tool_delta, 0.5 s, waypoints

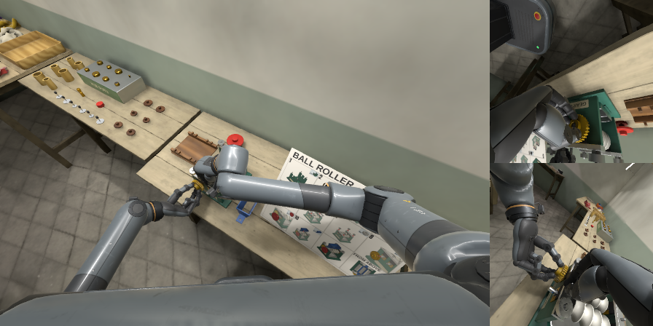R -125 615 338, 0 100 1, -83 0 56, 0, tips 16 43 123, 24 52 125, 6 49 124, -14 43 56. L -188 665 332, 58 -1 81, -41 -87 28, 16, tips 17 -30 124, 25 -62 125, 6 -62 125, -14 -43 56. Base. Head -3 56. Camera 1555, 0 83 56, 100 0 0

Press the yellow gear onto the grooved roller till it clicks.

R500499512501500501500t502512496i500495498m500497498r500500501 L501499497502500500484t501490497i499507498m500505498r500500501 B500500501 E500500
